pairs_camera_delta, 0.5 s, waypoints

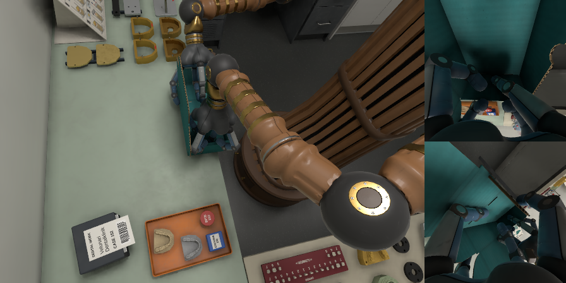R -41 -159 876, 10 96 25, 23 23 -95, 34, tips 0 -34 178, 74 0 179, 0 20 179, -84 3 179. L -10 8 813, -12 64 76, 56 -59 59, 15, tips 0 0 179, 34 0 132, 0 -35 132, -35 -1 129. Base. Camera 1624, 12 -39 -91

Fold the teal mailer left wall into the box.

R: position x=-1 y=+2 z=+6 rotation rx=-1.8 ry=+0.2 rz=-0.5 grip=+14 thumb thumb_x=+0 thumb_y=-14 thumb_z=+4 index index_x=-4 index_y=+0 index_z=+1 middle middle_x=+0 middle_y=+0 middle_z=+0 ring ring_x=+10 ring_y=+2 ring_z=+0 | L: position x=-1 y=+0 z=+4 rotation rx=-0.3 ry=+0.2 rz=+0.0 grip=-2 thumb thumb_x=+0 thumb_y=-1 thumb_z=-1 index index_x=+0 index_y=+0 index_z=+0 middle middle_x=+3 middle_y=+1 middle_z=+5 ring ring_x=+0 ring_y=+4 ring_z=+12 | base forward=+0 left=+0 turn_left=+0.0
